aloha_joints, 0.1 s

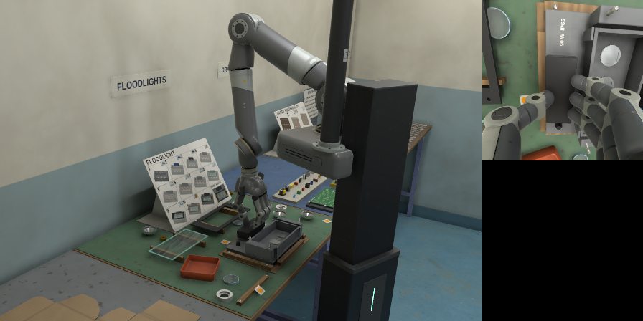R joints -21 56 5 136 46 -10 141, 310 120 93, -7 -7 -100, -92 -39 9, 23, tips 0 -26 176, 30 21 179, 0 21 179, -30 21 179. Torso joints 989. Base. Camera -931 1114 830, 76 -57 -31, -59 -81 4
[-0.373, 0.969, 0.091, 2.376, 0.804, -0.181, 2.461, 0.15, 0.000, -0.026, 0.176, 0.030, 0.021, 0.179, 0.000, 0.021, 0.179, -0.030, 0.021, 0.179, 0.989, 0.000, 0.000, 0.000]

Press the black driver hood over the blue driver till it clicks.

[-0.362, 0.983, 0.099, 2.371, 0.802, -0.198, 2.465, 0.05, 0.000, -0.011, 0.171, 0.030, 0.014, 0.176, 0.000, 0.013, 0.176, -0.030, 0.012, 0.176, 0.989, 0.000, 0.000, 0.000]
